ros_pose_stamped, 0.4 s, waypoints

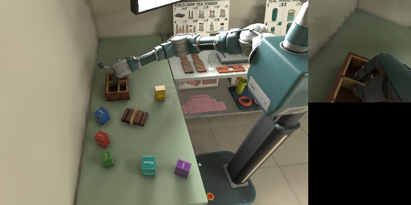R 651 -429 50, 33 -7 -94, -12 -99 3, 2, tips 15 38 125, 24 54 126, 6 56 126, -10 43 56, -22 42 51. Base. Camera 544 430 787, -10 -66 -74, -99 15 0
pose: {position: {x: 0.6510, y: -0.4288, z: 0.0496}, orientation: {x: 0.984, y: -0.055, z: 0.167, w: 0.024}}
gripper: {position: 0.0024}
thumb: {thumb_x: 0.0150, thumb_y: 0.0377, thumb_z: 0.1248}
index: {index_x: 0.0238, index_y: 0.0544, index_z: 0.1262}
middle: {middle_x: 0.0061, middle_y: 0.0557, middle_z: 0.1259}
ring: {ring_x: -0.0099, ring_y: 0.0431, ring_z: 0.0558}
little: {little_x: -0.0217, little_y: 0.0418, little_z: 0.0507}
base: {forward: 0.0000, left: 0.0000, turn_left: 0.000}

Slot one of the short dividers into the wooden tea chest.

pose: {position: {x: 0.6510, y: -0.4287, z: 0.0489}, orientation: {x: 0.984, y: -0.059, z: 0.164, w: 0.029}}
gripper: {position: 0.0132}
thumb: {thumb_x: 0.0149, thumb_y: 0.0308, thumb_z: 0.1245}
index: {index_x: 0.0236, index_y: 0.0632, index_z: 0.1259}
middle: {middle_x: 0.0061, middle_y: 0.0626, middle_z: 0.1256}
ring: {ring_x: -0.0099, ring_y: 0.0421, ring_z: 0.0578}
little: {little_x: -0.0217, little_y: 0.0408, little_z: 0.0517}
base: {forward: -0.0003, left: -0.0002, turn_left: 0.000}
